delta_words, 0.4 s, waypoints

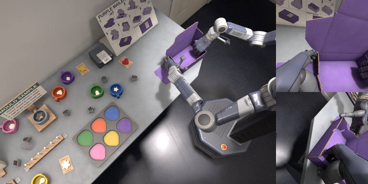R 432 1160 816, 6 95 30, -74 25 -63, 5, tips 16 40 120, 21 60 123, 4 60 123, -12 62 122, -28 64 110. L 266 1138 703, 61 66 44, 70 -19 -69, 96, tips 18 28 114, 20 -124 113, 4 -122 115, -13 -118 114, -28 -115 94. Base. Camera 1183, 0 92 40, 100 -1 0

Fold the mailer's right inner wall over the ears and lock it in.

R right 1 up 3 near 2 tipaway 1 tipright 2 close 5t502523490i499482493m501490497r500495500l500496500 L right 1 down 2 tipaway 0t498502498i500502501m500499500r500500500l500500500 B500500500
